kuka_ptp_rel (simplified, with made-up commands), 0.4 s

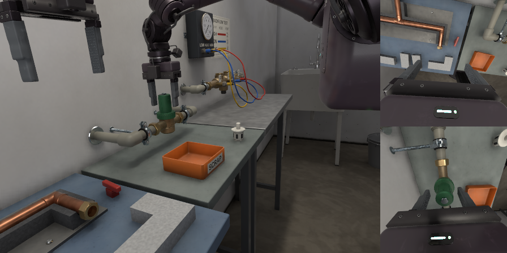R joints 121 -2 -127 70 -65 42 -105, 562 -5 142, 0 0 -100, -100 8 0, 70. L joints -25 144 25 88 -79 47 118, 496 364 270, 0 0 -100, 0 -100 0, 110. Torso joints 658. Base. Camera 164 627 278, 43 -86 -28, -90 -43 -7

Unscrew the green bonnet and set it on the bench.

R: PTP_REL {A1 -5.11, A2 1.21, A3 5.53, A4 -2.70, A5 -6.37, A6 -5.48, A7 26.30}
L: PTP_REL {A1 -0.07, A2 0.04, A3 0.00, A4 -0.07, A5 0.01, A6 0.02, A7 -0.02}
